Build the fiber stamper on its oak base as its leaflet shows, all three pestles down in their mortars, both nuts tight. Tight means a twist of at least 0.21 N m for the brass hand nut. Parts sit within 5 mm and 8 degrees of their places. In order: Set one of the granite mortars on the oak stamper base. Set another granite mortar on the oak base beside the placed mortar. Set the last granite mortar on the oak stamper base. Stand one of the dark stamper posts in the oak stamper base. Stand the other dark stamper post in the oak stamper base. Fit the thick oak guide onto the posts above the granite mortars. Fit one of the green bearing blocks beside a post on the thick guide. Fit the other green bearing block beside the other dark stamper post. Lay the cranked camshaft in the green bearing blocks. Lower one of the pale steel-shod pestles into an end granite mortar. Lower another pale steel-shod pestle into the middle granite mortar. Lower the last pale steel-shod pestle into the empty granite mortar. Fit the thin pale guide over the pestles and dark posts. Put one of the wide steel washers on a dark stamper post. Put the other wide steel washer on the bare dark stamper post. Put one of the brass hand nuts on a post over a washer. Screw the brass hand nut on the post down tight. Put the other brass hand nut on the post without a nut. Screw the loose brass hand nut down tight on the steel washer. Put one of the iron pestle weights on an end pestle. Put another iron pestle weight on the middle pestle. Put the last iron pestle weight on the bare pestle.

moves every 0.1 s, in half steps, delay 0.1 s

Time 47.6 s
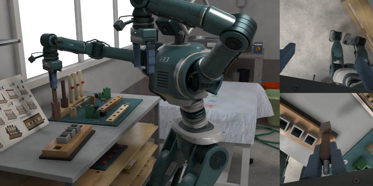C515 R399594614500600501434500575015e441557674 L502553508500600500465500594110e569523485

R527496396500458500500
R527496396499460502500
R527496396497460501500
R526498397498458499500
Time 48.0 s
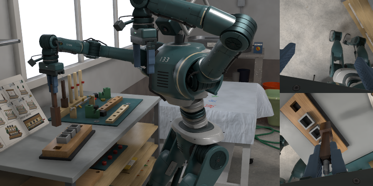C515 R405593592500600501414500551015e438555657 L502554508500600500465500594110e569523485

R525502395500458500500
R524510396500460500500
R524520405500462500500
R517538438499474502500
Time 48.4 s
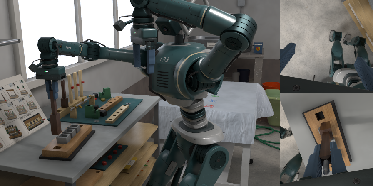C515 R410595569501600501403500523015e440555637 L502554508500600500465500594110e569523485

R507548472499488502500
R501536494
R500516500
R500504500
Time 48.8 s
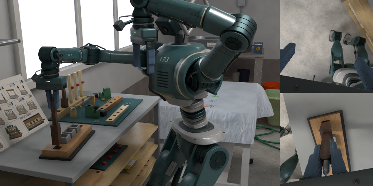C515 R411602566500600501402500517015e440559634 L502554508500600500465500594110e569523485

hold
R500500500
hold
R500502500
R502510501
R501520503498500499500
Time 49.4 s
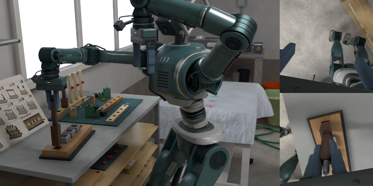C515 R411603566500600501402500518015e440559634 L502554508500600500465500594110e569523485

R501522503
R500520500
R501512498
hold
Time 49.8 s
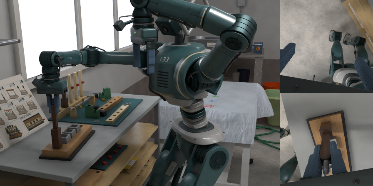C515 R411607566500600500402500518015e439562636 L502554508500600500465500594110e569523485

hold
R500514500
R500528500
R500528500
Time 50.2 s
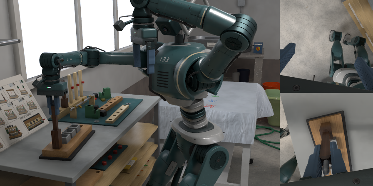C515 R411610566500600500402500518015e439563636 L502554508500600500465500594110e569523485

R500520500
R502510501
hold
R500504500
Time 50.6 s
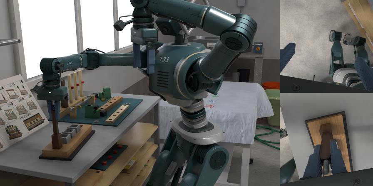C515 R411613566500600500402500518015e439564636 L502553508500600500465500594110e569523485

hold
R500504500501500498515
R500504500500500500512
R500504500500500500500
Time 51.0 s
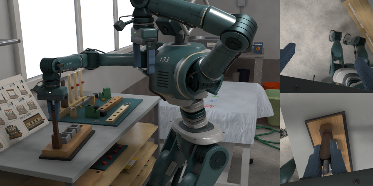C515 R411613566500600500402500518023e439565636 L502554508500600500465500594110e569523485

hold
R500494500
R500470500
R500440500
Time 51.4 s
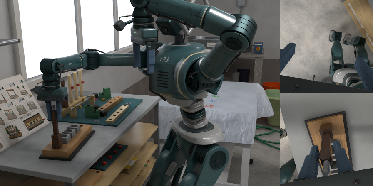C515 R411613566500600500402500518027e439564636 L502554508500600500465500594110e569523485

R501412503
R499402513500504500509
R491422545500516500500
R485454579500526500500
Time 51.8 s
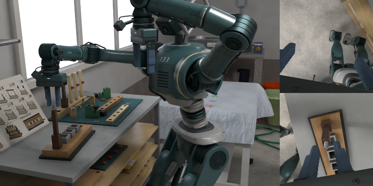C515 R411596567500600500402500519028e440556635 L502554508500600500465500594110e569523485

R481482599501532498500
R481494607501536498500
R481502607500538500500e501490599
R481502607500538500500e510486600
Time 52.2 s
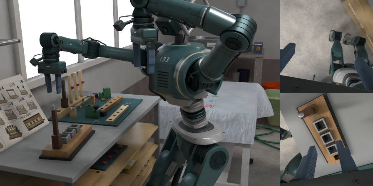C515 R407590589500600500410500544036e439553659 L502554508500600500465500594110e569523485

R481500607501536498500
R481502607501536498500
R481502607501536498500
R481502607502536501500
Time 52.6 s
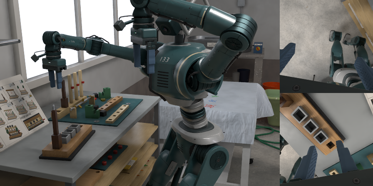C515 R404591610500600500424500564036e441553673 L502554508500600500465500594110e569523485

R481502607502538501500
R481502607500538500500
R480500608501536498500
R481500607501536498500
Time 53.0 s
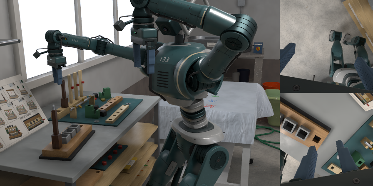C515 R400591633500600500445500583036e447556689 L502554508500600500465500594110e569523485

R482502605500536500500
R481502607502536501500
R481502607502536501500
R480502606500536500500
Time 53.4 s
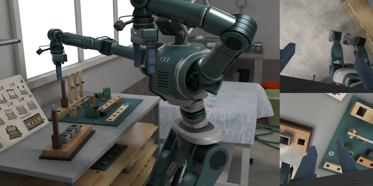C515 R395591659500600500472500596036e455558702 L502554508500600500465500594110e569523485

R480502606500538500500e525496528
R481502607500536500500e521494523
R481500607502536501500e513502517
R481504607503536499500
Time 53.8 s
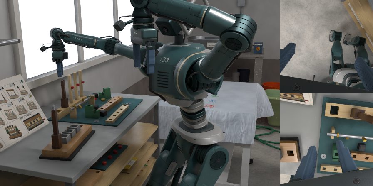C515 R391591683500600499500501600036e460558707 L502553508500600500465500594110e569523485

R481516602501536498500
R482528593500532500500
R489542560502520501500
R494548527502510501500
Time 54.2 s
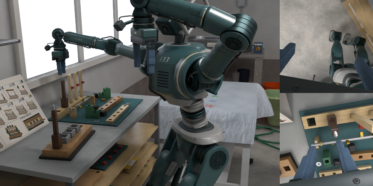C515 R387596703501600499525501597036e460560708 L502554508500600500465500594110e569523485

R497532505
hold
R500500500
hold
